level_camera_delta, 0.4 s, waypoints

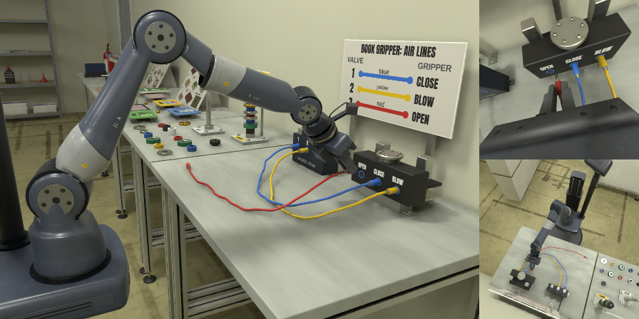R 275 319 945, 60 75 29, 43 1 -90, 12. Base. Camera 411, 0 30 95, 100 0 0

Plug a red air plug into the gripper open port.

R502522518500500500488 B500500500
